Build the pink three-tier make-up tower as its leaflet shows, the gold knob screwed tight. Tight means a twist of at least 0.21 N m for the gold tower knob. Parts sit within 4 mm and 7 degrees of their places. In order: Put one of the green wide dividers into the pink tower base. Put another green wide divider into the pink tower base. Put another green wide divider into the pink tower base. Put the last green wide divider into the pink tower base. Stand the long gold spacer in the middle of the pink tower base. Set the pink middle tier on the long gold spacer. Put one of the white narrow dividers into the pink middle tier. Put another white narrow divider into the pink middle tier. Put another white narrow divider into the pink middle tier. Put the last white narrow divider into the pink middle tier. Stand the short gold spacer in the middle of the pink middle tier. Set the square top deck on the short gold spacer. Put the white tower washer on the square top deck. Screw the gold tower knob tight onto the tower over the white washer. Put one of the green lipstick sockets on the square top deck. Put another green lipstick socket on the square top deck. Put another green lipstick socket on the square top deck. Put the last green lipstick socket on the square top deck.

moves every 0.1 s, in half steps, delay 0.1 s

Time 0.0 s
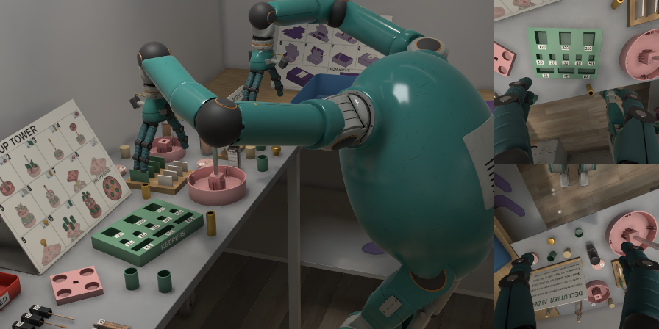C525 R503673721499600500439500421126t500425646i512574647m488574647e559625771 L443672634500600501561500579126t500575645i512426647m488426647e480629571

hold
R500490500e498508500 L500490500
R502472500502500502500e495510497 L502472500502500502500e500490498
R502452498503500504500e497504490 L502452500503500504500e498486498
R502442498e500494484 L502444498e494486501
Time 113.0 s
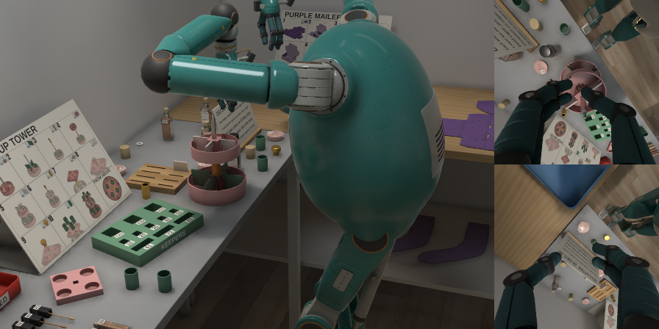C525 R509651786500600500542500409046t500468645i512531647m488531647e577607814 L480666699501600501550500414012t500515645i512486646m488486647e446622633

L490492540495430495500
L482500541495430495500
L464512540495432497500
L445524537496436503500
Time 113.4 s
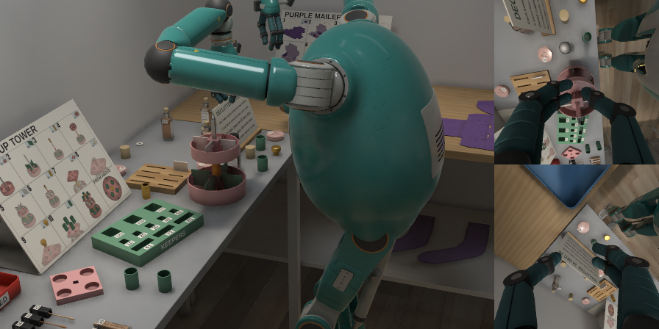C525 R509650786500600500542500409046t500468645i512531647m488531647e577607814 L478664708505600498587494450012t500515645i512486646m488486647e448619640

L435530528497436507500
L438530517497432507500
L443534509495430505500
L448540506495430505500
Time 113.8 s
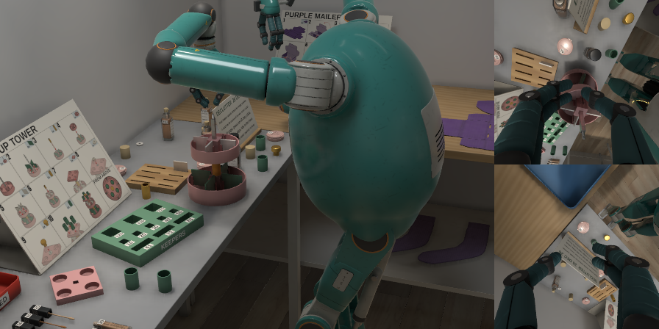C525 R509650786500600500542500409046t500468645i512531647m488531647e577607814 L466669714504600498600496498012t500515645i512486646m488486647e448620643

L450548503496428503500e498512498
L452554501496428503500
L453560499496428501500
L455564499496430501500
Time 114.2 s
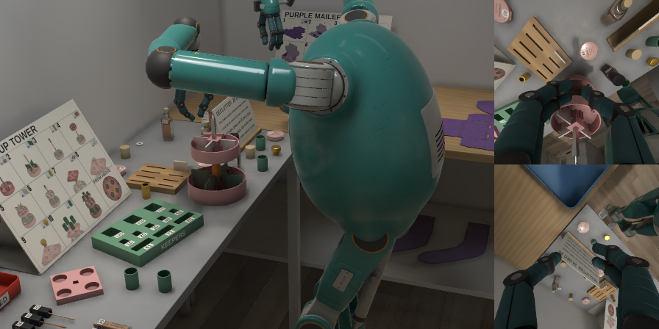C525 R509650786500600500542500409046t500468645i512531647m488531647e577607814 L454679715504600496587498549012t500515645i512486646m488486647e447623642

L458570500498432502500
L460574502498434502500
L468570503498448502500
L481556505500468502500
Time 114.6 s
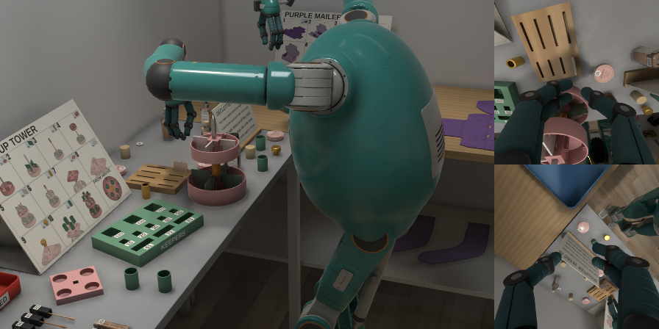C525 R509650786500600500542500409046t500468645i512531647m488531647e577607814 L446692715506600496557500582012t500515645i512486646m488486647e447631643

L493538505500484500500
L498518502500492500500
hold
L500500500
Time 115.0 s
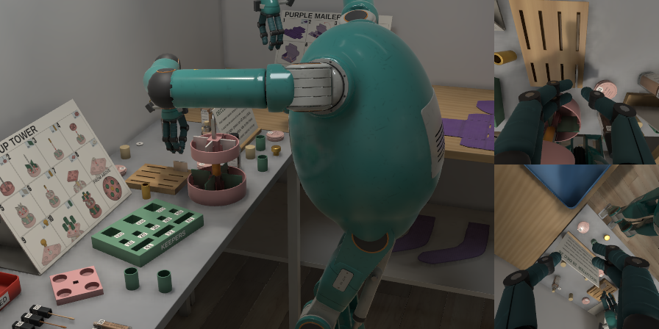C525 R509650786500600500542500409046t500468645i512531647m488531647e577607814 L443703716507600497537500593012t500515645i512486646m488486647e447636644

hold
hold
L500502500
L500516498
L500532498
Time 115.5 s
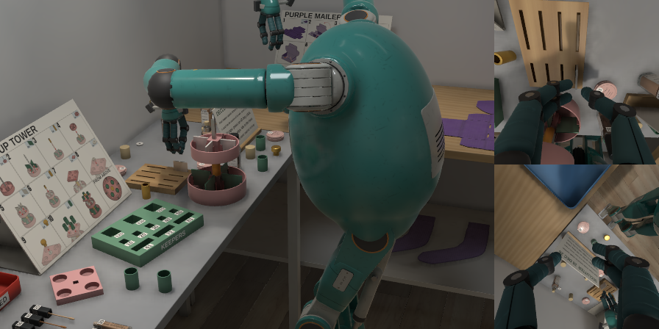C525 R509650786500600500542500409046t500468645i512531647m488531647e577607814 L442703716506600497537500593012t500515645i512486646m488486647e447636644

L502540498
L502540498
L500536498
L500528500
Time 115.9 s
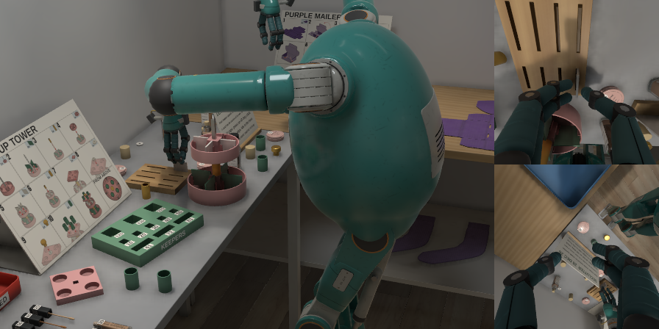C525 R509650786500600500542500409046t500468645i512531647m488531647e577607814 L443712715506600497537500593012t500515645i512486646m488486647e448640644

L500516500
hold
hold
Lt500496500i500504500m500504500
Lt500495500i500505500m500505500
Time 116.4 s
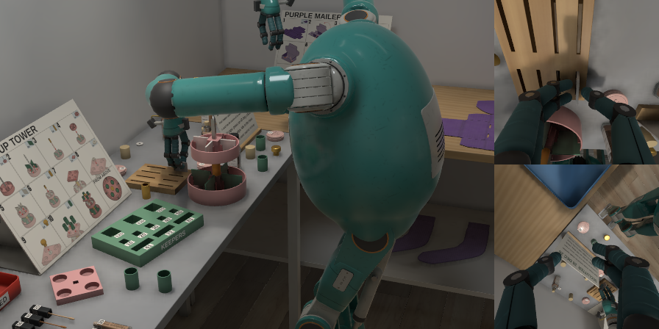C525 R509650786500600500542500409046t500468645i512531647m488531647e577607814 L443714715506600497537500593012t500515645i512486646m488486647e448642644

Lm500505500
Lt500495500i500505500m500506500
Lt500495500i500505500m500506500
Lt500499500i500505500
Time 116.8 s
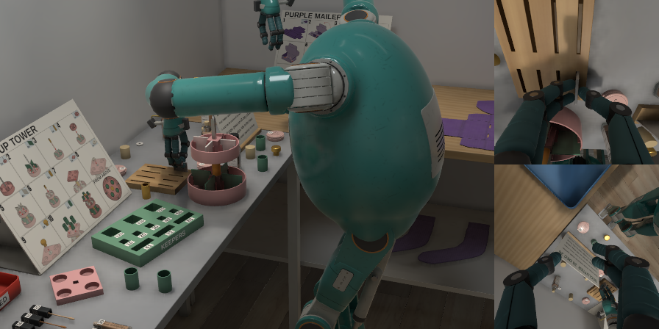C525 R509650786500600500542500409046t500468645i512531647m488531647e577607814 L443714715506600497537500593002t500510646i512491647m488491647e448642644

Lt500495498i500504498m500504498
Lt500485492i500510494m500511494
Lt500476486i500516491m500517490
Lt500475484i500518490m500519489
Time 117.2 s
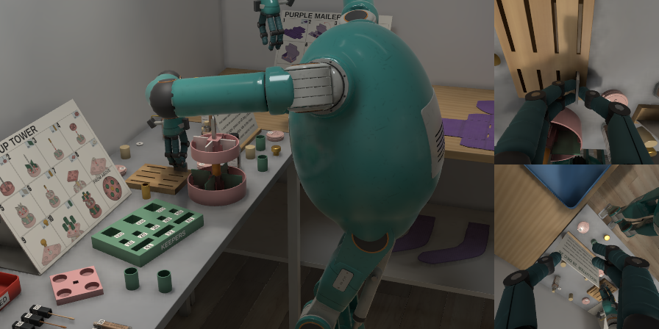C525 R509650786500600500542500409046t500468645i512531647m488531647e577607814 L443714715506600497537500593000t500509645i512493646m488493647e448642644

L500496500t500475485i500519491m500519490
L500478500t500476486
L500454502
L500434502502502500500
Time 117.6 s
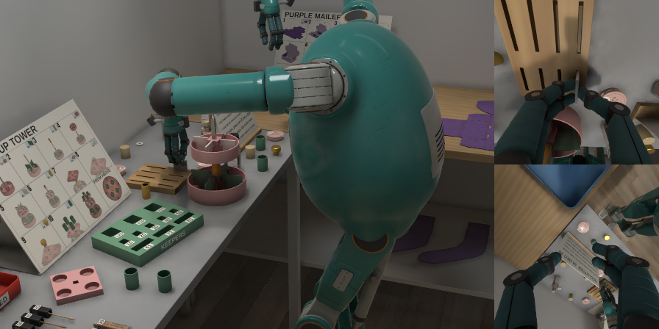C525 R509650786500600500542500409046t500468645i512531647m488531647e577607814 L443713715506600497537500593000t500508644i512493646m488493646e448641644

L503422504500506500500
L513404508500522500500
L524392513500542500500
L534398513502558500500
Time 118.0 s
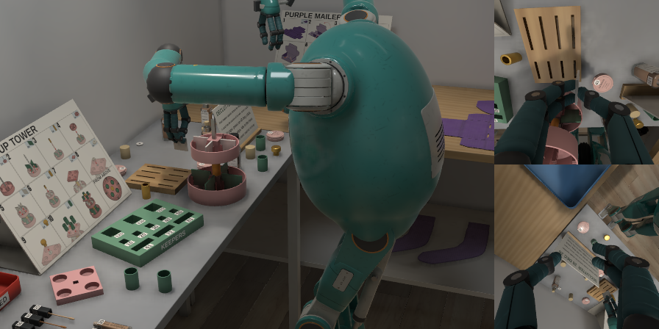C525 R509650786500600500542500409046t500468645i512531647m488531647e577607814 L444693716506600497548500588000t500508645i512493646m488493646e447633643

L542412512502568502500
L548428509502574502500
L553438504500574500500
L564450492500568498500
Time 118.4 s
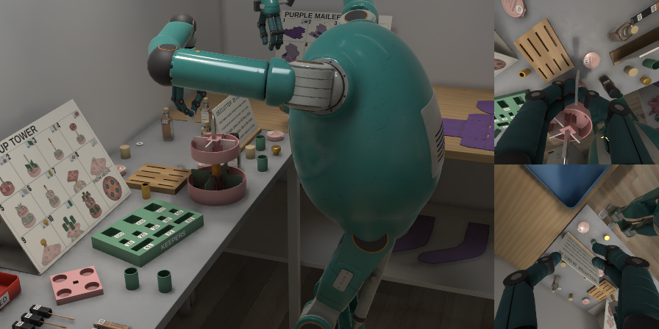C525 R509650786500600500542500409046t500468645i512531647m488531647e577607814 L454675718503600497584500553000t500508645i512493646m488493646e448622646

L570462479499564496500
L555484459498562498500
L534500446498562500500
L527512435498564500500
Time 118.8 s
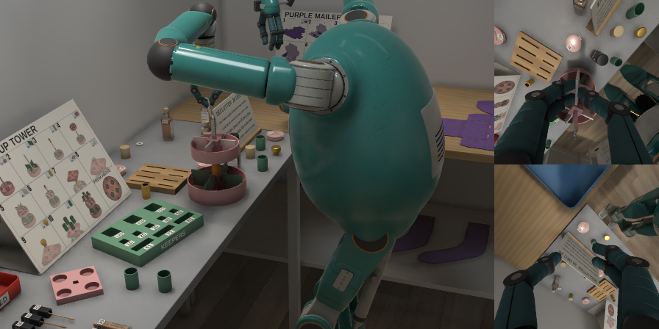C525 R509650786500600500542500409046t500468645i512531647m488531647e577607814 L466669712501600495600500508000t500508645i512493646m488493646e448619644

L529516435498562500500e493504453
L526516444498548500500
L518512459498532498500
L509508476498518498500
